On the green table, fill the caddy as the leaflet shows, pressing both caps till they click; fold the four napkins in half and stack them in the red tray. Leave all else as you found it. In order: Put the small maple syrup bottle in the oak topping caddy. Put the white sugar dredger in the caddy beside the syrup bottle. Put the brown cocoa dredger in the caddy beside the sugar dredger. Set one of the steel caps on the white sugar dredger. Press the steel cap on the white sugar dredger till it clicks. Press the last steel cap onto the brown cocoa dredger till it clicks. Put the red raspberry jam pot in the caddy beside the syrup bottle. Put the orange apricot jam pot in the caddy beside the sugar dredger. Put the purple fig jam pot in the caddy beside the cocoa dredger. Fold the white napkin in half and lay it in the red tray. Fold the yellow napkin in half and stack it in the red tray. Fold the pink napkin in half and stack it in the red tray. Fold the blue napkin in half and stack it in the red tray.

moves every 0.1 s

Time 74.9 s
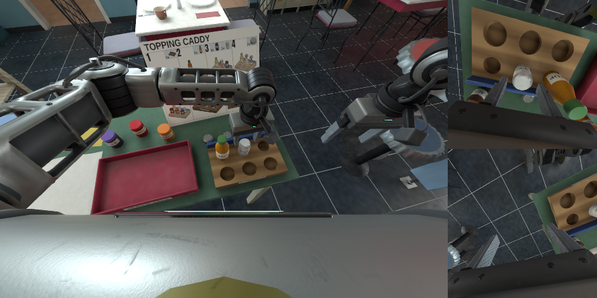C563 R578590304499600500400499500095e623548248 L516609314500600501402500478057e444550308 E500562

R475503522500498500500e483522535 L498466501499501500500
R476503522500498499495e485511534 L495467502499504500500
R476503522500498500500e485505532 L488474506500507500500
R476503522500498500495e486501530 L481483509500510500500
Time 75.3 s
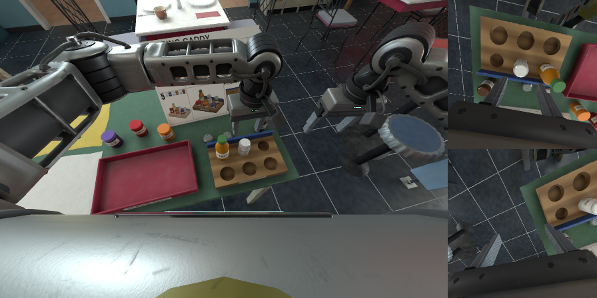C563 R568592314500600500400500497086e616554263 L513595316500600500401500483057e441543310 E500562

R475503522500498500500e486498529 L478492511500512500500
R475503522501498500495e485497528 L477498511500513500500
R476503522501497500500e485497526 L478500510500512500500
R476503521500497500495e483496526 L480500509500512500500
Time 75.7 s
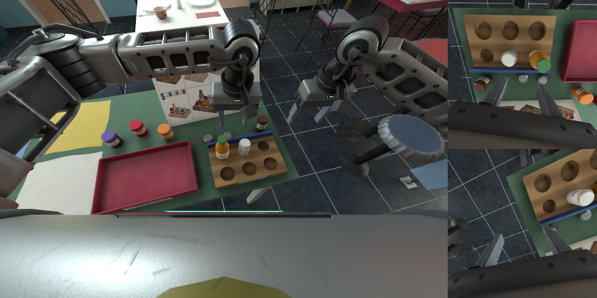C563 R557593323500600500400500493076e609553276 L504593320500600500400500501057e432541309 E500562

R476503521500498500500e480499525 L480500510500512500500
R476503522500498501495 L480500510500512500500
R476503522500497501500 L480500509500512500500
R476503522 L480500509500512500500
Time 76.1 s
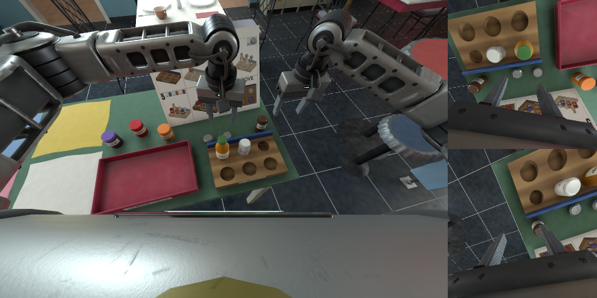C563 R547594333500600499401500489066e600554286 L495593324501600500402501520057e425540308 E500562

R477507520501498500500 L480501510500512501500
R478512519501498500500 L479501510500512501500
R483520516500498500500 L479504510500512500500
R487524512500498500500 L480508510500512500500
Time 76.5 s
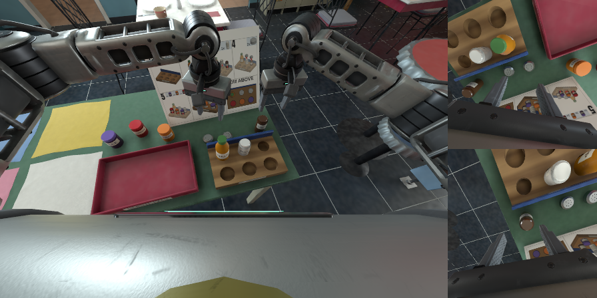C563 R538600341500600500401500487066e590556293 L486594329500600500407500537057e418539306 E500562

R492525507 L485514507500510500500
R496522503501499500500 L491517504500508500500
R500517501 L496516502500506500500
R500512500 L499512501500504500500
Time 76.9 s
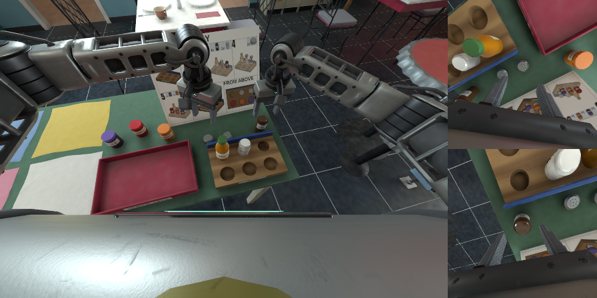C563 R536609343500600500401500485066e588559293 L482600331500600500413501549057e414542305 E500562

R500507500 L500507500500502500500
L500502500500501500500
L500500500
hold
hold
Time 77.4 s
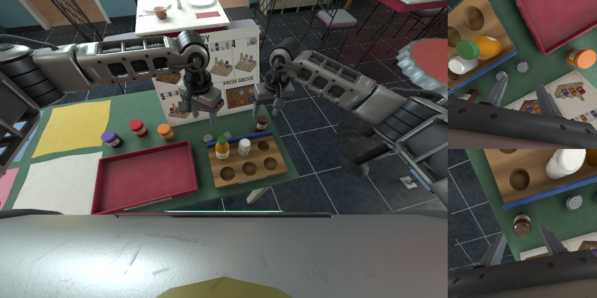C563 R536611343500600500401500485066e587560293 L482602331500600500414501551057e415542305 E500562

R500503500
R500507500
R500512500
R500516500
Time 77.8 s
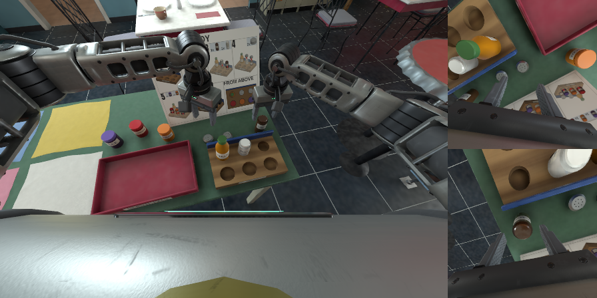C563 R536615343500600500401500485066e587560292 L482602331500600500414501551057e415542305 E500562

R500518500499499500500
R500517500
R500513500
R500509500
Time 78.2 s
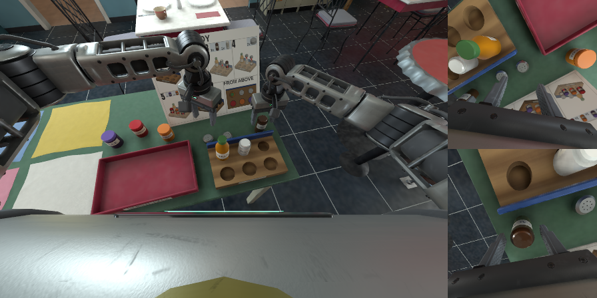C563 R536621343500600499401500484066e586563292 L482602331500600500414501551057e415542305 E500562

R500505500
hold
hold
hold
R500500500500500501494
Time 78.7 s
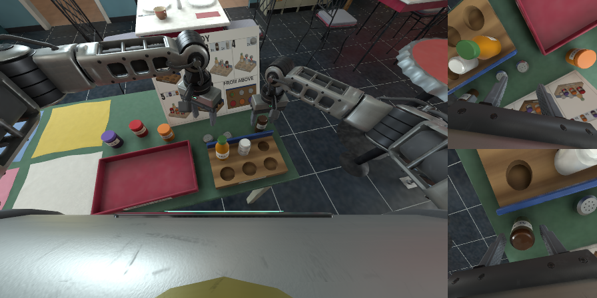C563 R536622343500600499401500484066e586563292 L482602331500600500414501551057e415542305 E500562

hold
R500500500500500500494
hold
R500499500500500500494
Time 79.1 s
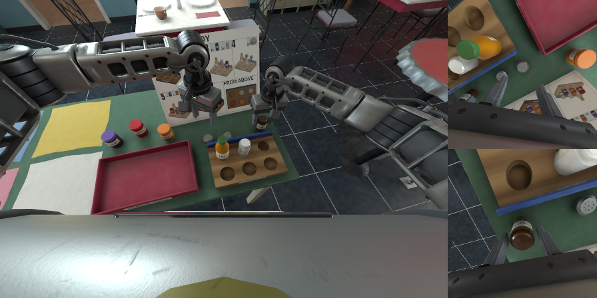C563 R536622343500600499401500484048e586563292 L482602331500600500414501551057e415542305 E500562

hold
R500500500500500500494
hold
R500500500500500500494
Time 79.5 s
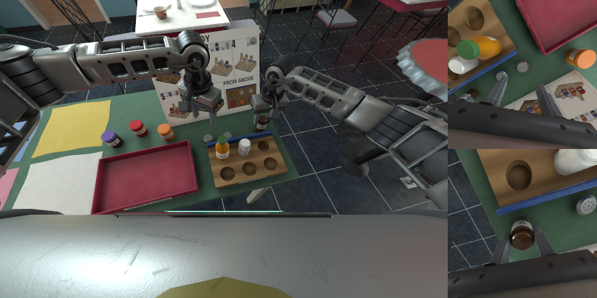C563 R536622343500600499401500484041e586563292 L482602331500600500414501551057e415542305 E500562

hold
R500500500500500500494
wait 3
R500494500
R500487500
R500479500
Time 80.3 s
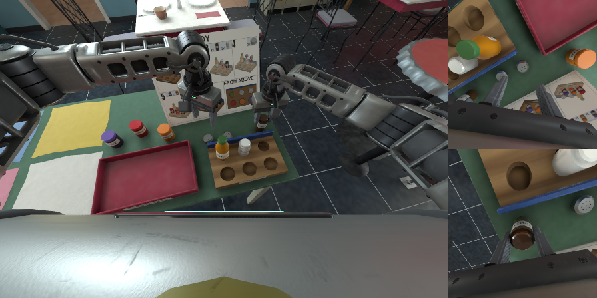C563 R536619343500600499401499484041e586562292 L482602331500600500414501551057e415542305 E500562

R500472500500499500500e503493502
R500465498501498500500
R500463493
R500472480500499500500
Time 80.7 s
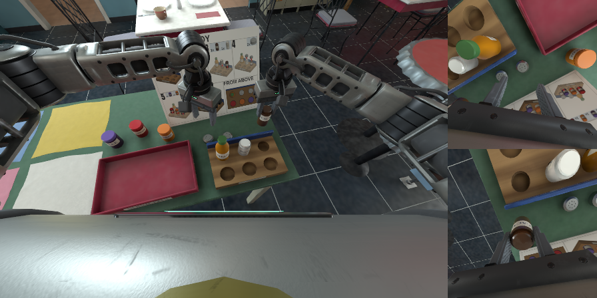C563 R536606342500600501402500482041e589558293 L482602331500600500414501551057e415542304 E500562

R500485466499498500500
R501494459500498499500
R500499459500498500500
R500508465
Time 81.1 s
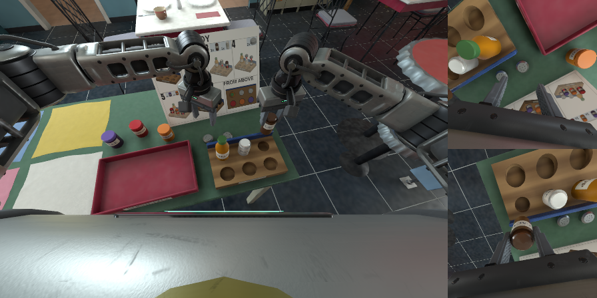C563 R536601328500600501402500480041e596558287 L482602331500600500414501551057e415542305 E500562

R500515473499499500500
R500519485
R500520495500499500500
R500517500
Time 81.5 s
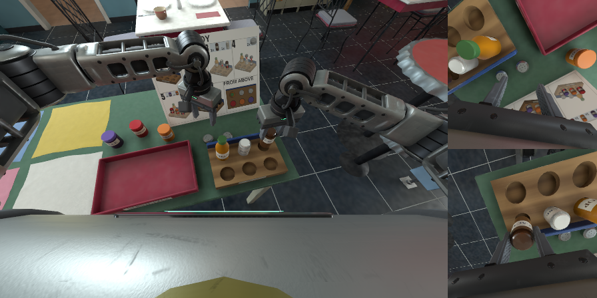C563 R536609318500600500402500478041e598561283 L482602331500600500414501551057e415542305 E500562

R500512500
R500506500
hold
hold
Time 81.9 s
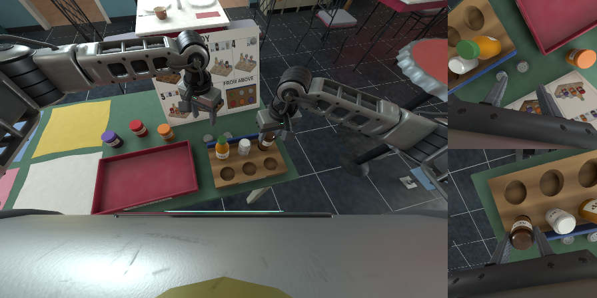C563 R536613319500600500402500478041e598562283 L482602331500600500414501551057e415542305 E500562

hold
R499501500
R499503500
R499505500
R500505500
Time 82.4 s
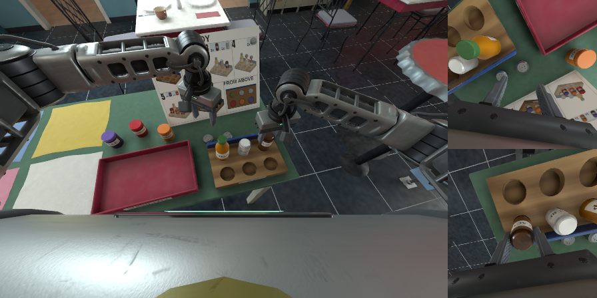C563 R535614319500600501402500478041e598563282 L482602331500600500414501551057e415542305 E500562

R500505500
R500505500
R500505499
R500505500
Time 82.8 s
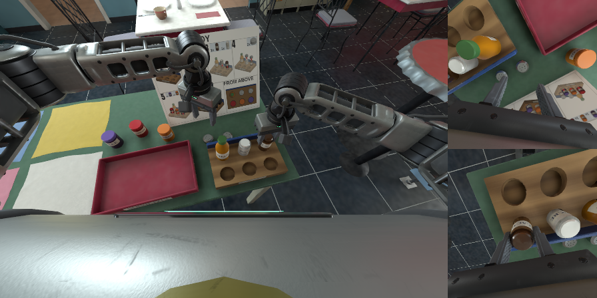C563 R535616318500600500402500478041e598564282 L482602331500600500414501551057e415542305 E500562

R500506500
R500506500
R500505500e498505498
R500504500
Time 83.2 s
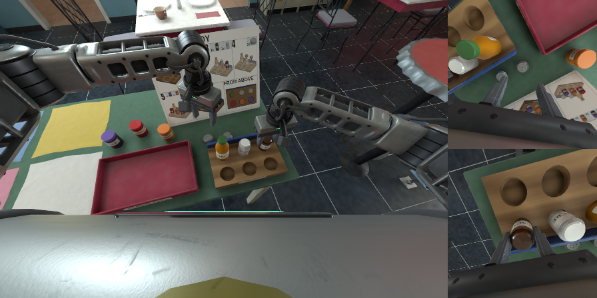C563 R535619319500600500402500478041e597565281 L482602331500600500414501551057e415542305 E500562

R500503500
hold
R500500500
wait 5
R500500500500500500515
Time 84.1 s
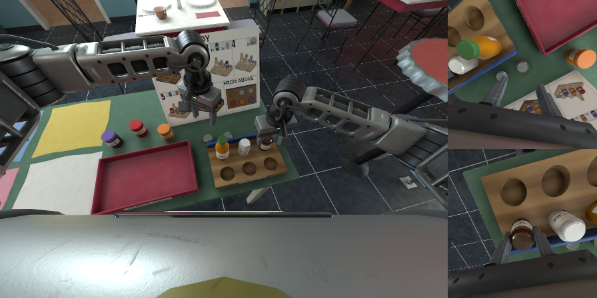C563 R535619319500600500402500478041e597565281 L482602331500600500414501551057e415542305 E500562

hold
hold
hold
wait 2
R500495500 L500505500
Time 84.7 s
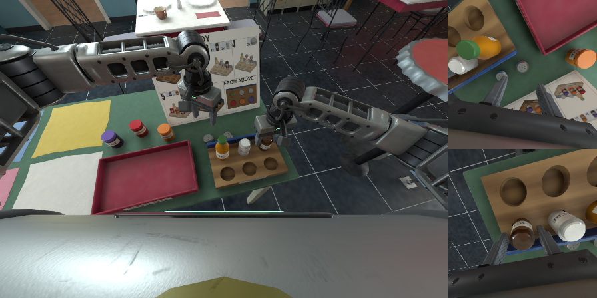C563 R535619319500600500402500478056e597565281 L482602331500600500414501551057e415542305 E500562

R500489500 L500512500
R500481500 L500519500
R501476500 L500524500
R505470501 L500526499
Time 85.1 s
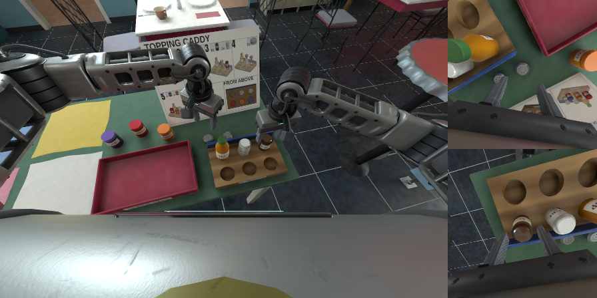C563 R535611319500600501402500478056e598563283 L482610331500600500414501551057e415546304 E500562

R511469502500501500500 L500526500
R522476505500503500500 L500526500
R532486507499506500500 L500526500
R536493507499508500500 L500524500
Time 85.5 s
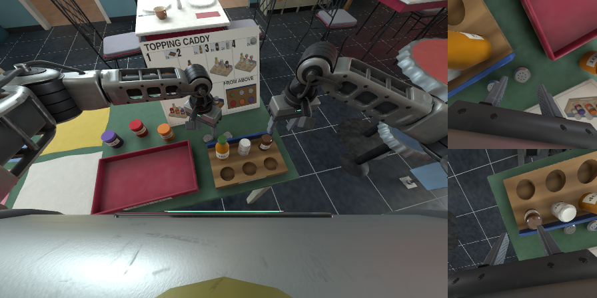C563 R544601320500600500402500482056e604557281 L482621331500600500414501551057e417551303 E500562

R537495508500508500500 L500521500
R538496508500508499500 L500518500
R537497507500508500500 L500516500
R532497506500507500500 L500514500
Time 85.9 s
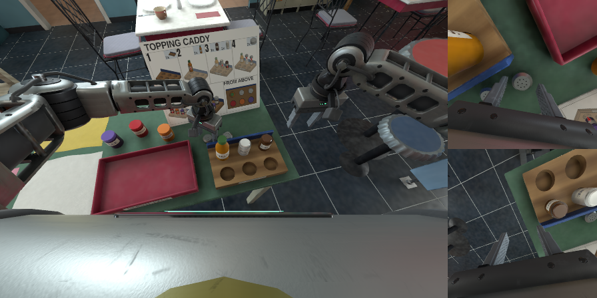C563 R560599324500600500400500495056e612552273 L482629331500600500414501551057e418555302 E500562

R527497505500505500500 L500511500
R520498505500503500500 L500508500
R514499503500502499500 L500505500
R507499501500501499500 L500503500
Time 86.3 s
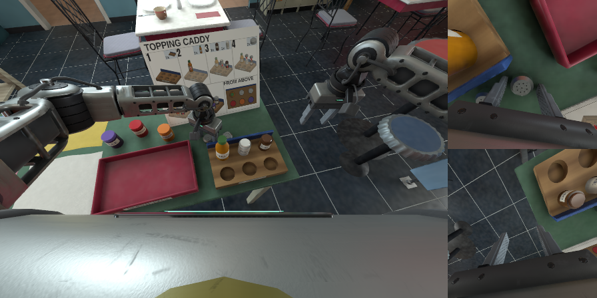C563 R570598325500600500400500500056e615549269 L482633331500600500414501551057e419556302 E500562

L500501500
hold
hold
L500500500500500500460
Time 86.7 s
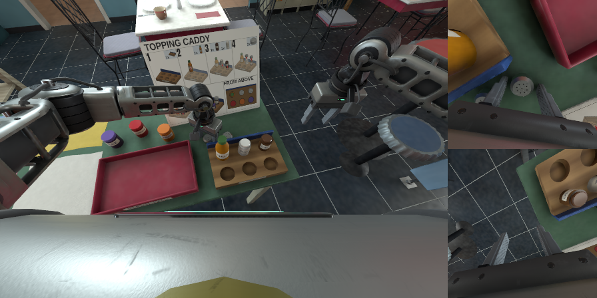C563 R570598325501600500400501501056e615549269 L482633331500600500414501551057e419557302 E500562

L500500500500500500460
L500500500500500500460
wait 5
L500493500
L500484500
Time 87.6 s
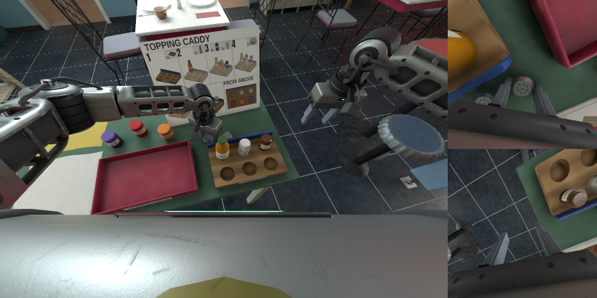C563 R570598325501600500400501501056e615549269 L482632331500600500414501551041e419556302 E500562

L500474500
L500468500
L501459500500500501500
L503453500
